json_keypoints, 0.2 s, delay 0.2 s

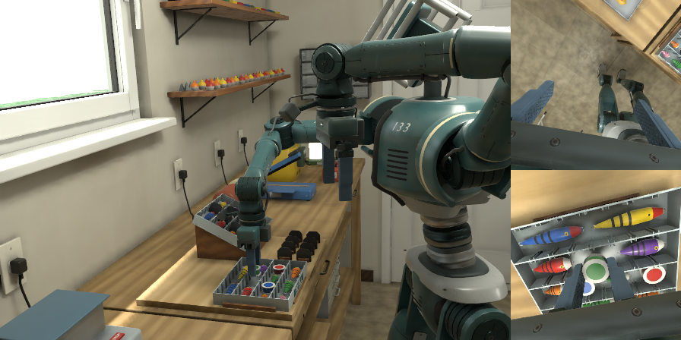R 440 -107 70, 0 0 -100, -36 -93 0, 31. L 314 274 375, 0 0 -100, 0 -100 0, 110. Base. Camera 517 1134 603, -7 -97 -22, -100 8 -5
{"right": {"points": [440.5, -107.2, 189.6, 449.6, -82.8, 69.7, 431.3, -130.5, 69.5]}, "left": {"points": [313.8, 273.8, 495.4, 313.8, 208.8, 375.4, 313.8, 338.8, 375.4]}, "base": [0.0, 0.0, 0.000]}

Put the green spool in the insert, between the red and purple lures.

{"right": {"points": [441.7, -107.0, 186.1, 445.4, -97.3, 66.2, 438.2, -116.0, 66.1]}}
